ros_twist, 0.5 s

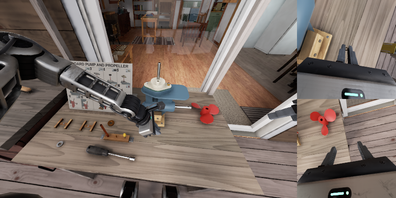R 358 -439 232, 34 0 -94, 0 -100 0, 66. L 347 -16 82, 6 -50 -86, -99 -12 0, 9. Base. Head 5 45. Camera 121 7 512, 71 6 -71, 9 -100 0

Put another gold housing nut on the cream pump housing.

right_twist: {linear: {x: 0.000, y: 0.000, z: 0.000}, angular: {x: 0.00, y: 0.00, z: 0.00}}
right_gripper: {position: 0.066}
left_twist: {linear: {x: 0.052, y: 0.072, z: 0.256}, angular: {x: 0.02, y: -0.05, z: 0.12}}
left_gripper: {position: 0.000}
cmd_vel: {linear: {x: 0.000, y: 0.000}, angular: {z: 0.000}}
head: {pan: 0.00, tilt: 0.00}
